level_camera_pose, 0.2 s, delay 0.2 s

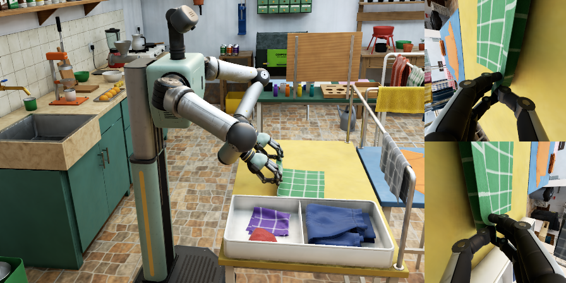R 243 794 1516, 75 65 -14, 64 -76 -12, 0, tips 0 -8 145, 23 -3 145, 0 8 149, -23 -4 145. L 284 795 1753, 75 65 -13, -64 76 12, 0, tips 0 4 145, 23 2 145, 0 -11 150, -23 3 145. Base. Camera 869, -1 37 93, 100 4 0
R561698629575565486564424488000t500500500i500500500m500500500r500500500 L571699688575565487436576512000t500500500i500500500m500500500r500500500 B500500500

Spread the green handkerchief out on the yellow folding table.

R554704630573567486566426488000t500508496m500488495r500501500 L564705690572568487433573512000t500491496m500513495
